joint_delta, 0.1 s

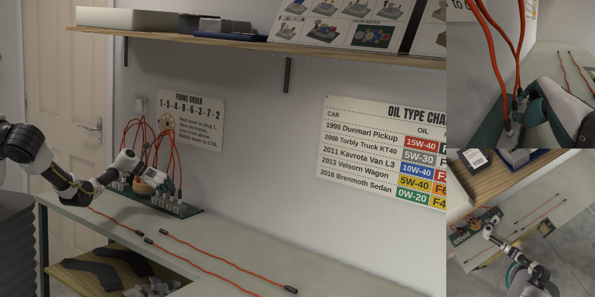R joints 44 7 56 -50 -82 125, 627 -446 901, 53 -36 -77, -44 -89 11, 13, tips 16 27 124, 15 67 126, 6 44 72, -10 40 64, -21 39 59. Torso joints 316. Base. Camera -1237 -1083 1595, 94 21 -25, 24 -97 6

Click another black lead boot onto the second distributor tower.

R450490622503458442501t500500500i500500499m500500502r500500501l500500500 B500500500
